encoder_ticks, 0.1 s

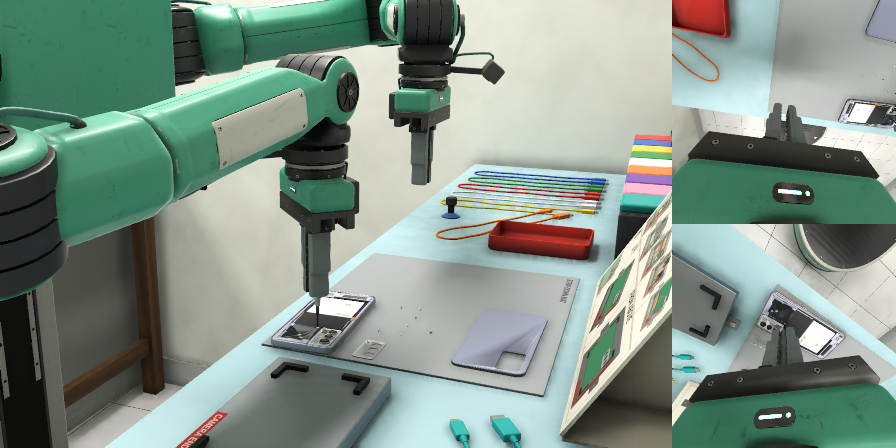R joints 76 32 -79 115 -99 98 37, 488 -87 62, 0 0 -100, -69 72 0, 8. L joints 101 47 -97 114 97 -88 67, 520 198 132, 0 0 -100, -1 -100 0, 8. Torso joints 542. Base. Camera 807 -786 337, -38 89 -26, 92 39 0
2916,2415,1154,3362,921,3168,2475,8,3196,2582,949,3349,3152,1042,2805,8,542,0,0,2048

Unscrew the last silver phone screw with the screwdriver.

2927,2417,1135,3361,925,3152,2122,0,3196,2582,949,3348,3153,1042,2805,9,542,0,0,2048
